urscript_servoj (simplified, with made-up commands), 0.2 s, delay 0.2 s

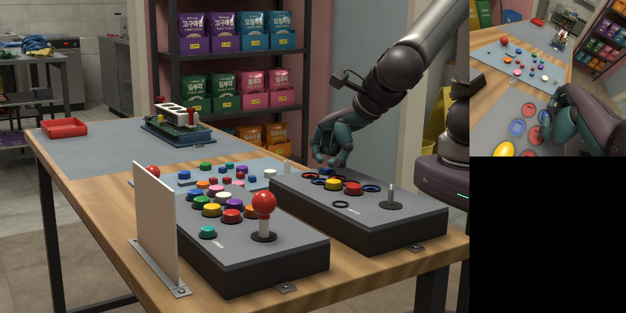R joints -39 18 -16 103 -38 67 132, 500 70 55, 24 1 -97, 7 -100 0, 10, tips 18 29 106, 18 65 108, 7 43 74, -10 41 66, -22 39 59. Torso joints 506. Camera 1038 922 363, -36 -89 -28, -92 38 -1
servoj([-0.6843, 0.3163, -0.2795, 1.7916, -0.6591, 1.1669, 2.3016])
rq_move(229)
set_thumb([0.018, 0.029, 0.106])
set_index([0.018, 0.065, 0.108])
set_middle([0.007, 0.043, 0.074])
set_ring([-0.010, 0.041, 0.066])
set_little([-0.022, 0.039, 0.059])
set_torso([0.506])

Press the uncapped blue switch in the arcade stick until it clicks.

servoj([-0.5722, 0.3973, -0.2361, 1.6459, -0.5481, 1.3367, 2.0399])
set_ring([-0.010, 0.041, 0.065])
